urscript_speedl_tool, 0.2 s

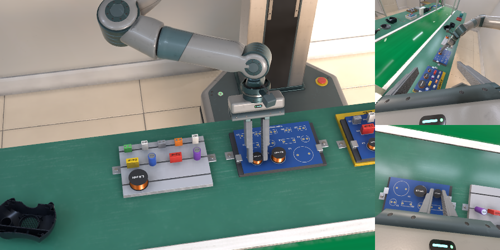R 153 1271 941, 5 93 -37, -99 0 -15, 26. L 576 994 1061, -76 58 -31, -54 -29 79, 128. Base. Camera 1306, -1 77 63, 100 2 0

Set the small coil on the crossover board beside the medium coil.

speedl(in_tool([0.000, 0.000, 0.000, 0.00, 0.00, 0.00]), a=5) # right
rq_move(174) # right
speedl(in_tool([0.000, 0.000, 0.000, 0.00, 0.00, 0.00]), a=5) # left
rq_move(0) # left
set_base([0.000, 0.000, 0.00])
